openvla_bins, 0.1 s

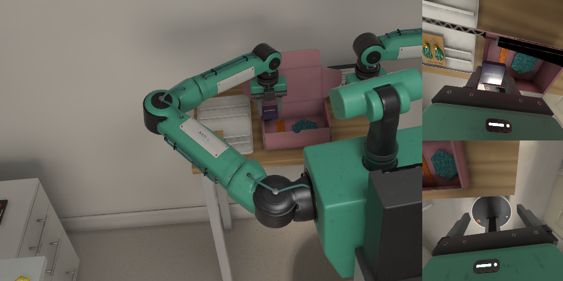R 457 -99 1713, 14 72 68, 98 -18 -1, 110. L 189 -97 1862, 12 72 69, 99 -10 -7, 50. Base. Camera 1347, -13 -72 -69

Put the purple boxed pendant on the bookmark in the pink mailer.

129 128 128 128 128 128 255 132 127 129 128 128 128 109 128 128 128
